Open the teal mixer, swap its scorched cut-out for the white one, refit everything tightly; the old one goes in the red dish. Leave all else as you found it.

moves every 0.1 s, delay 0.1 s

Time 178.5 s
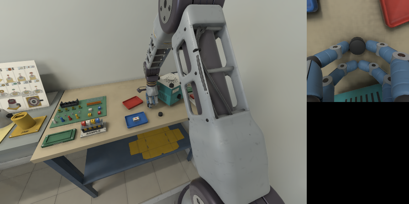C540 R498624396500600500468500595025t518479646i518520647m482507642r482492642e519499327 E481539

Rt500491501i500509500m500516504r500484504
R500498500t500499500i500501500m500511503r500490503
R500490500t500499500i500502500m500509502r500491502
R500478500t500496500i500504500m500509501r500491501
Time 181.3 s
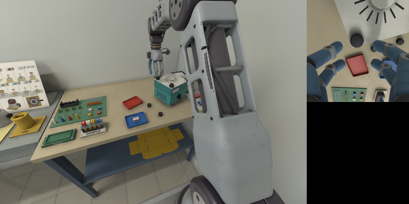C540 R505579418500600500540500409049t518467647i518533646m482532646r482468646e525497327 E481539

R500506500t500502500i500498500m500498500r500502500
R500511501t500505500i500495500m500496500r500505500
R499513501t500505500m500496500
R499512500t500505500i500495500m500496500r500504500
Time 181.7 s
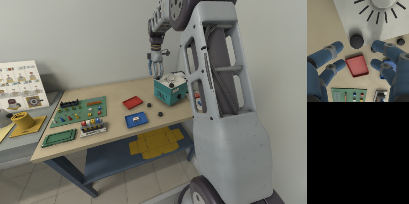C540 R505582418500600500540500409045t518469647i518531646m482530646r482470646e525498327 E481539

R500509500t500501500i500499500m500499500r500501500
R500506500t500506498i500492498m500492498r500508498
R500503500t500502500i500499500m500499500r500501500
Rt500502500i500497500m500498500r500502500
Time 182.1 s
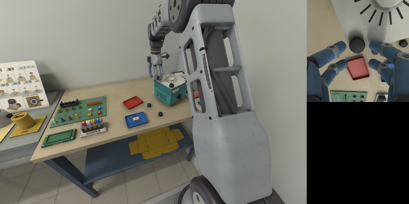C540 R505585418500600500541500409036t518474646i518526646m482526646r482474646e524498328 E481539

Rt500507499i500489498m500490498r500510498
Rt500499501i500501501m500500501r500499501
Rt500499501i500501501r500498501
Rm500501502r500499502
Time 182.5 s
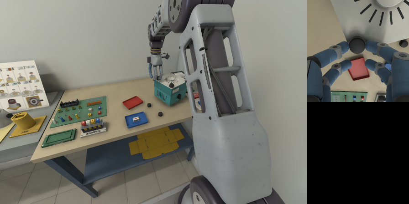C540 R505586418500600500541500409025t518479646i518520646m482520645r482481645e524498328 E481539

R500500500500499500500m500496500r500504500
Rm500495500r500505500
R500500500500498500500m500495500r500505500
R501500499500494500500m500495500r500505500
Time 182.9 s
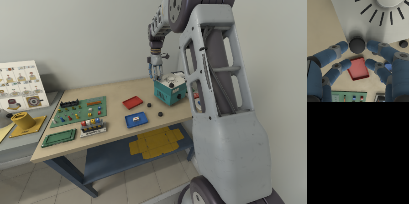C540 R505586418500600500541500409030t518477647i518523647m482520647r482480647e524498328 E481539

R501500498500489500500t500505499i500495499m500496499r500504499
R502500497500479500500t500512496i500485495m500487495r500513495
R503500497500468500500t500503500i500498500m500499500r500501500
R506499496500456500500t500503500i500497500m500499500r500501500
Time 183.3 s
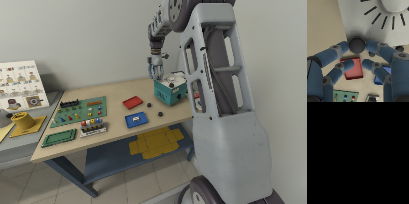C540 R505586417500600500557500418023t518480646i518519646m482513645r482487645e525498327 E481539

R507500495500447500500t500509497i500488496m500493497r500507497
R508500496500443500500t500516494i500478491m500482492r500518492
R509500498500442500500t500517493i500477490m500481491r500518491
R509500500500441500500t500518493i500476490r500515493
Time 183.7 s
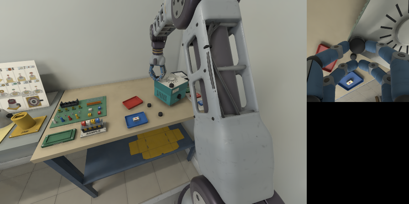C540 R508586415500600500597500477022t518480646i518519646m482506643r482494643e526496326 E481539

R509500502500441500500m500485493
R508500504500442500500
R507500505500442500500
R506500507500441500500
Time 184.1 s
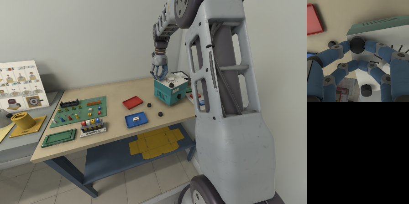C540 R512586416500600500580500560021t519481646i518518646m482505643r482494643e528496326 E481539

R504500508500441500500
R502500509500442500500
R500500509500442500500
R498500509500441500500
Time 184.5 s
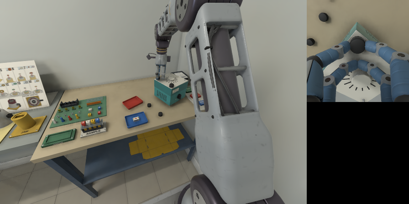C540 R513586419500600500506500600021t519481646i518519646m482505643r482494643e528498328 E481539

R497500508500441500500
R495500507500442500500
R493500506500442500500
R492500504500441500500
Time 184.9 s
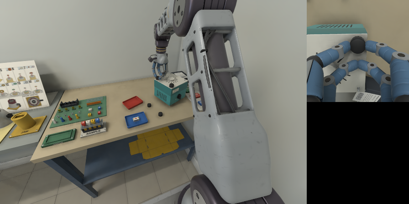C540 R512586423500600500428500570021t519482646i518519646m482505643r482494643e527501331 E481539

R491500503500441500500
R491500501501442500500
R491500499501442500500
R492500496500441500500
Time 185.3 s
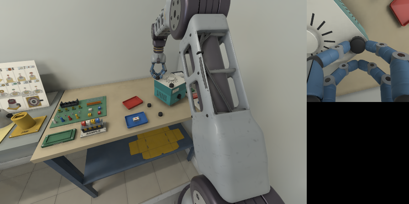C540 R508586424500600500400500490021t519482646i518519646m482505643r482494643e526503333 E481539

R493500495500441500500
R494500493500442500500
R495500493500443500500
R497500493500451500500
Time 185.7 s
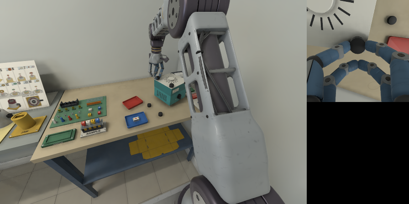C540 R505585422500600500443500418021t518481646i518519646m482505643r482494643e524501331 E481539

R498501494500462500500
R499500496500479500500
R500500499500493500500
hold
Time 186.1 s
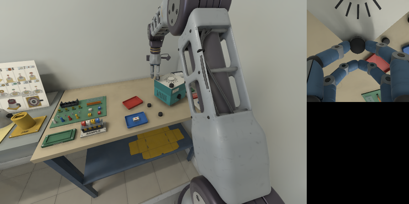C540 R504585420500600500496500400021t518481646i518518646m482505643r482494643e524500330 E481539

hold
R500500500500501500500t500513495i501481492m500489494r500512494
R500501500500504500500t500504498i500493498m500496498r500504498
R500501502500516500500t500499500i500501500m500501500r500499500
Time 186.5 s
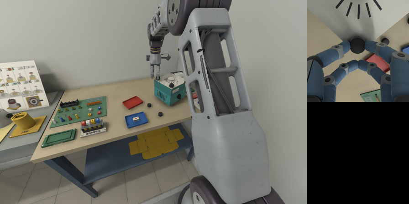C540 R504585420500600500495500400021t518481646i518519646m482505643r482494643e524500330 E481539

R501500505500530500500
R503500507500544500500i500501500
R505500508500554500500t500500499i500501500m500501500r500499500
R506501507500558500500t500498500i500503500m500502500r500497500
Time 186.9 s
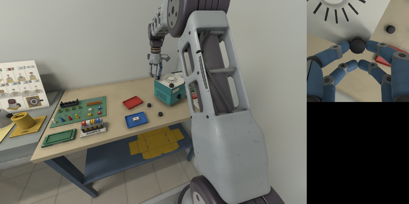C540 R505585422500600500447500415025t518479647i518521646m482507644r482493644e524501331 E481539

R507500506500559500500t500494500i500506500m500509501r500491501
R508500504500559500500t500495500i500506500m500513502r500487502
R509500502500560500500t500498500i500503500m500513502r500488502
R509500499500560500500t500501500i500499500m500509502r500492502
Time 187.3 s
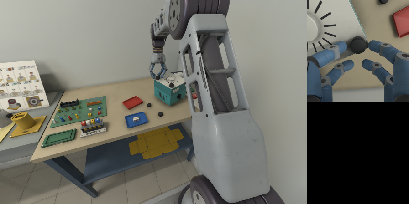C540 R508586424500600500401500486036t518474646i518526646m482517645r482483645e525503333 E481539

R509500497500559500500t500502500i500497500
R508500496500559500500r500498501
R507500495500559500500
R505500493500559500500m500501500r500499500
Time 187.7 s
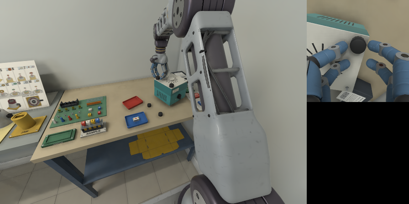C540 R512586423500600500426500568032t518476646i518524646m482523646r482477647e527501332 E481539

R504500492500559500500
R502500491500560500500
R500500491500560500500
R498500491500559500500
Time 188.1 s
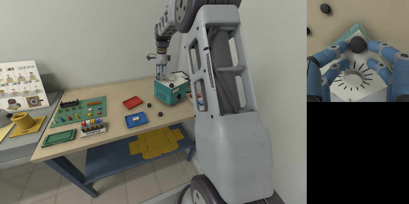C540 R513586419500600500506500600032t518476646i518524646m482524647r482476646e528499329 E481539

R496500491500559500500
R494500492500559500500
R493500494500559500500
R492500496500560500500
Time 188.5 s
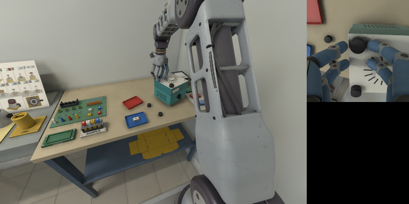C540 R511586416500600500580500560032t518476646i518524646m482524647r482476646e528496326 E481539

R492500498500560500500
R491500500500559500500
R491500502500559501500
R491500503500559501500
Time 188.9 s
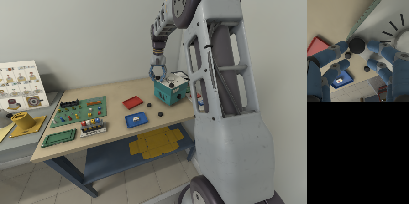C540 R508586415500600500597500476032t518476646i518524646m482524647r482476646e526496326 E481539

R493500505500558500500
R494500505500550500500
R497500505500538500500
R499500503500521500500
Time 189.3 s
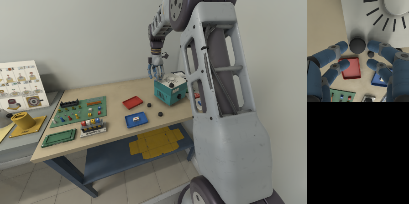C540 R505586417500600500552501414032t518476646i518524646m482524647r482476646e525498327 E481539

R499500501500508500500
hold
R500500500
R501500500500499500500t500501500i500499500m500498500r500501500
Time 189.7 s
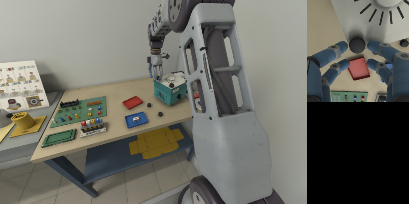C540 R505586418500600500540500408032t518476646i518524646m482524647r482476646e524498328 E481539

R501500500500498500500t500505500i500495500m500495500r500505500
R500500500499498500500t500504500
R500500500499498500500t500504500i500495500m500495500r500505500
R500500500500495500500t500499500i500495500m500495500r500505500
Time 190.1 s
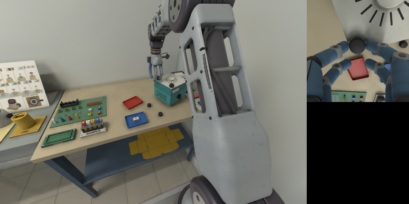C540 R505586418500600500542500409025t518479647i518520647m482520647r482480646e524498328 E481539

R502500498500484500500t500501500i500499500m500499500r500501500
R503501496500470500500t500507498i500490497m500492497r500509497
R505500495500456500500t500514495i500481492m500483493r500517493
R507500495500447500500t500518493i500475489m500478490r500522490
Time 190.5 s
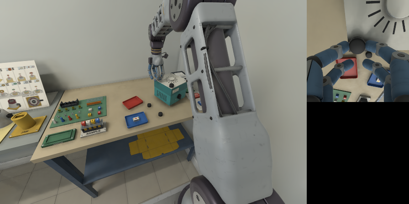C540 R506586417500600500569500427023t518480647i518519647m482513645r482487645e525498327 E481539

R508500496500442500500m500485492r500515492
R509500498500441500500t500519493i500475489m500488494r500512494
R509500500500441500500
R509500501500441500500
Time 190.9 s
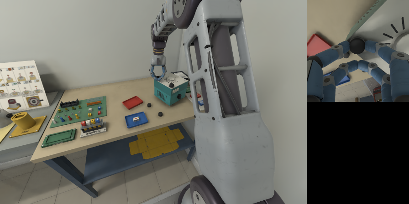C540 R509586415500600500600500504021t518481646i518518646m482506642r482495642e526496326 E481539

R509500504500440500500
R508500506500440500500
R506500507500441500500
R505500508500441500500
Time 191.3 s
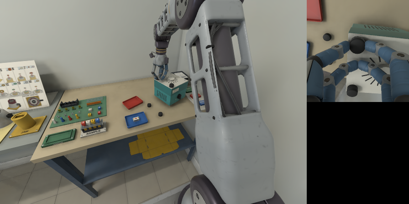C540 R513585417500600500560500580021t519481647i518518646m482506642r482495642e528497326 E481539

R503500509500441500500
R501500509500441500500
R499500509500441500500
R497500509500441500500
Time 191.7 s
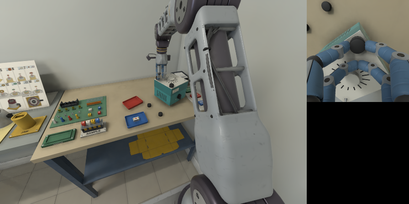C540 R513585421500600500478500597021t519481646i518519646m482506642r482495642e528499329 E481539

R495500508500441500500
R493500506501440500500
R492500505501440500500
R491500503500441500500
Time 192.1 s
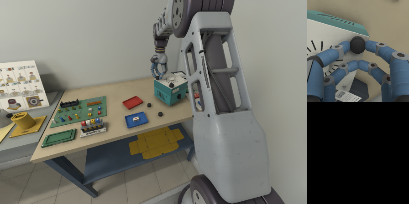C540 R511585424500600500411500545021t519482646i518519646m482506642r482495642e527502332 E481539

R491500501500441500500
R491500499500441500500
R492500497500441500500
R492501495500440500500
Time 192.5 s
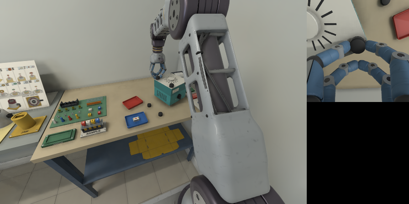C540 R507585424500600500408500460021t519482646i518519646m482506642r482495642e525503333 E481539

R494501493500440500500
R495500493500442500500
R497500493500451500500
R499501494500462500500
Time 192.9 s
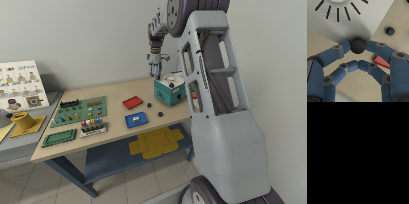C540 R504585421500600500470500405021t519482646i518519646m482506642r482495642e524501331 E481539

R500501497500479500500
R500500499500493501500
hold
R500501500500500500500
